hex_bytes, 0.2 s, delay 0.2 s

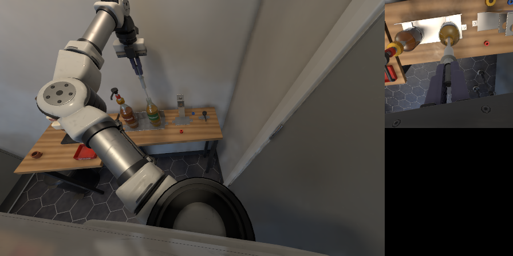R -242 301 559, -1 100 1, 98 0 19, 8. Base. Camera 677, 0 79 61, 100 0 0

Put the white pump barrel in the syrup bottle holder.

80A80491E800800800F39800800800
